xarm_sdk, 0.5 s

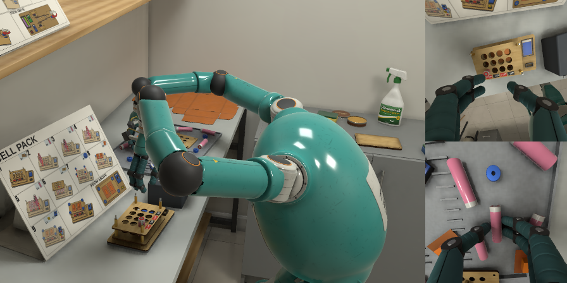R 603 -249 22, 1 1 -100, 99 -15 1, 18, tips 0 -18 145, 12 17 147, -12 18 147. L 417 244 167, 3 7 -100, -33 -94 -8, 37, tips 0 28 145, 12 -26 147, -12 -27 147. Base. Camera 28 1426 858, 16 -90 -41, -98 -21 6
right.set_servo_cartesian([602.8, -249.4, 21.8, 179.3, -0.6, 81.3])
right.set_gripper_position(121)
right.move_thumb(0.0, -17.6, 145.2)
right.move_index(11.5, 17.2, 146.6)
right.move_middle(-11.5, 17.6, 146.6)
left.set_servo_cartesian([417.3, 243.5, 166.8, -175.5, -0.2, -19.6])
left.set_gripper_position(249)
left.move_thumb(0.0, 27.6, 145.5)
left.move_index(11.5, -26.3, 146.6)
left.move_middle(-11.5, -26.5, 146.7)
base.move(0.0, 0.0, 0.0)

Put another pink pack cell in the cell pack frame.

right.set_servo_cartesian([602.7, -249.6, 21.4, 179.3, -0.6, 81.3])
right.set_gripper_position(1)
right.move_thumb(0.0, -5.8, 140.6)
right.move_index(11.5, 7.2, 143.8)
right.move_middle(-11.5, 8.5, 144.3)
left.set_servo_cartesian([417.2, 243.4, 166.9, -175.5, -0.2, -19.6])
left.set_gripper_position(252)
left.move_thumb(0.0, 27.7, 145.5)
left.move_index(11.5, -26.8, 146.6)
left.move_middle(-11.5, -27.0, 146.2)
base.move(0.1, 0.2, 0.0)
